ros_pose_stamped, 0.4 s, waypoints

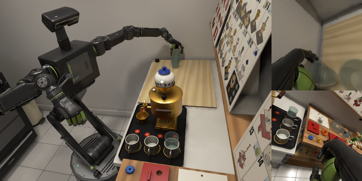R 391 -299 257, 0 0 -100, 100 0 0, 8, tips 17 31 106, 18 64 108, 7 43 74, -10 41 66, -22 39 60. L 342 818 98, -1 0 -100, -65 -76 1, 81, tips 15 2 124, 24 -94 125, 6 -94 126, -10 -40 66, -21 -39 59. Base. Camera 1006 -640 827, -52 65 -56, 82 56 -12
right_pose: {position: {x: 0.3910, y: -0.2987, z: 0.2574}, orientation: {x: -0.706, y: -0.708, z: 0.001, w: 0.000}}
right_gripper: {position: 0.0075}
right_thumb: {thumb_x: 0.0175, thumb_y: 0.0308, thumb_z: 0.1062}
right_index: {index_x: 0.0176, index_y: 0.0636, index_z: 0.1078}
right_middle: {middle_x: 0.0066, middle_y: 0.0430, middle_z: 0.0739}
right_ring: {ring_x: -0.0102, ring_y: 0.0405, ring_z: 0.0661}
right_little: {little_x: -0.0217, little_y: 0.0388, little_z: 0.0595}
left_pose: {position: {x: 0.3421, y: 0.8178, z: 0.0980}, orientation: {x: 0.938, y: -0.345, z: -0.003, w: 0.003}}
left_gripper: {position: 0.0809}
left_thumb: {thumb_x: 0.0145, thumb_y: 0.0016, thumb_z: 0.1244}
left_index: {index_x: 0.0240, index_y: -0.0944, index_z: 0.1253}
left_middle: {middle_x: 0.0065, middle_y: -0.0942, middle_z: 0.1256}
left_ring: {ring_x: -0.0098, ring_y: -0.0404, ring_z: 0.0657}
left_little: {little_x: -0.0215, little_y: -0.0395, little_z: 0.0592}
base: {forward: 0.0000, left: 0.0000, turn_left: 0.000}

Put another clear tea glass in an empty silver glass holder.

right_pose: {position: {x: 0.3907, y: -0.2990, z: 0.2574}, orientation: {x: -0.706, y: -0.708, z: 0.001, w: 0.004}}
right_gripper: {position: 0.0077}
right_thumb: {thumb_x: 0.0168, thumb_y: 0.0307, thumb_z: 0.1069}
right_index: {index_x: 0.0176, index_y: 0.0635, index_z: 0.1077}
right_middle: {middle_x: 0.0066, middle_y: 0.0430, middle_z: 0.0741}
right_ring: {ring_x: -0.0103, ring_y: 0.0406, ring_z: 0.0654}
right_little: {little_x: -0.0210, little_y: 0.0396, little_z: 0.0586}
left_pose: {position: {x: 0.3424, y: 0.8177, z: 0.0983}, orientation: {x: 0.939, y: -0.344, z: -0.002, w: 0.002}}
left_gripper: {position: 0.0637}
left_thumb: {thumb_x: 0.0147, thumb_y: -0.0075, thumb_z: 0.1244}
left_index: {index_x: 0.0239, index_y: -0.0851, index_z: 0.1253}
left_middle: {middle_x: 0.0064, middle_y: -0.0851, middle_z: 0.1256}
left_ring: {ring_x: -0.0098, ring_y: -0.0408, ring_z: 0.0652}
left_little: {little_x: -0.0213, little_y: -0.0395, little_z: 0.0593}
base: {forward: 0.0001, left: -0.0005, turn_left: 0.000}
